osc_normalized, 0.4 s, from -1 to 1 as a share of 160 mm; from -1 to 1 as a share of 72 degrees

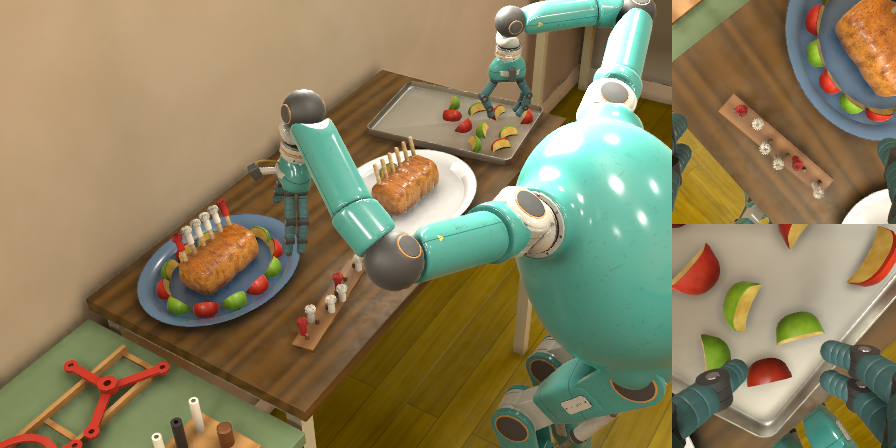R 371 -343 934, 0 0 -100, -72 -69 0, 50, tips 0 -34 145, 12 33 147, -12 33 146. L 438 449 1090, 18 11 -98, 75 -66 7, 126, tips 0 75 145, 12 -74 147, -12 -74 147. Base. Camera -394 1415 2048, 47 -64 -61, -83 -56 -6

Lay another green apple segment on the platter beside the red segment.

[-0.041, -0.062, -0.086, 0.001, 0.006, 0.021, 0.20, 0.000, 0.000, 0.000, 0.000, 0.000, 0.000, 0.000, 0.000, 0.000, 0.000, 0.000, 0.000, 0.000, 0.000, 0.000, -1.00, 0.000, 0.000, 0.000, 0.000, 0.000, 0.000, 0.000, 0.000, 0.000, 0.000, 0.000, 0.000]
